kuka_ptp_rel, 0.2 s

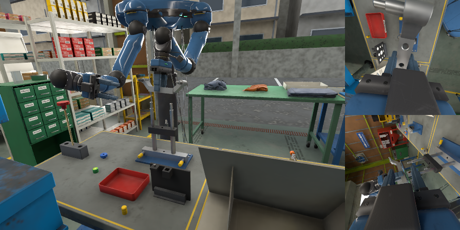R joints 42 37 68 80 -112 10, 583 -395 1100, 37 89 -25, -8 -24 -97, 44. L joints -42 47 77 3 -113 -99, 537 -203 1084, 12 -16 -98, -61 77 -20, 30. Torso joints 714. Base. Camera 1345 -387 1231, -91 27 -31, 30 95 -4

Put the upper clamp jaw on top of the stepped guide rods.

R: PTP_REL {A1 -0.12, A2 0.29, A3 -0.73, A4 -0.22, A5 0.16, A6 -0.35}
L: PTP_REL {A1 -0.50, A2 0.08, A3 -3.27, A4 -1.60, A5 0.03, A6 7.71}
L: GRIP(0.0)
